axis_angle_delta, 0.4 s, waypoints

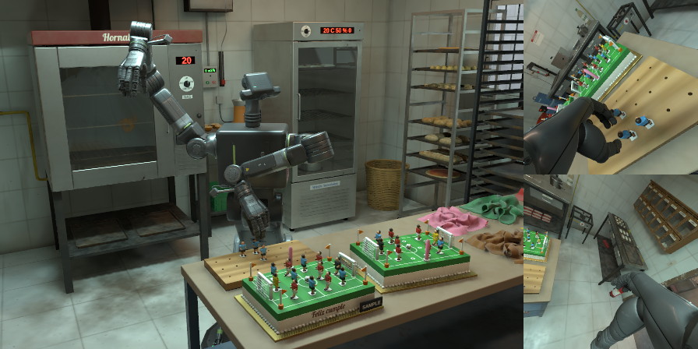R 376 -336 590, 0 0 -100, 100 0 0, 96, tips 15 -12 123, 21 106 124, 4 106 125, -13 107 122, -28 104 102. L 406 61 98, -11 17 -98, -83 -55 0, 27, tips 15 -26 124, 24 -67 125, 6 -68 125, -10 -40 66, -21 -39 60. Base. Camera 1995 283 756, -96 -12 -26, -12 99 -1

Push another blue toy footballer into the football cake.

right position: 0.0 0.0 0.0; rotation: -0.95 -0.31 -0.02 0.1
left position: -0.1 -0.3 -2.3; rotation: 0.57 0.47 -0.67 0.7; gripper: 1.7; thumb: 0.0 -0.4 0.0; index: 0.0 0.6 0.0; middle: 0.0 0.4 0.0; ring: 0.0 0.0 0.0; little: 0.0 0.0 0.0
base: 0.0 0.0 0.0
